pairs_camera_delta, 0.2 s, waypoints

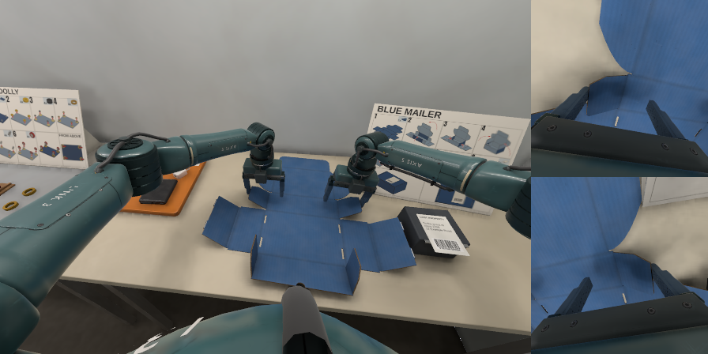R 248 74 651, -8 73 68, 98 17 -7, 101. L -2 48 680, 6 74 67, 99 6 -16, 100. Base. Camera 536, 0 -74 -67

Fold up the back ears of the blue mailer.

R: position x=-24 y=-23 z=-17 rotation rx=+0.5 ry=-2.0 rz=+1.5 grip=-26 | L: position x=+25 y=-17 z=-22 rotation rx=-0.5 ry=+1.7 rz=-1.9 grip=-25 | base forward=+0 left=+0 turn_left=+0.0
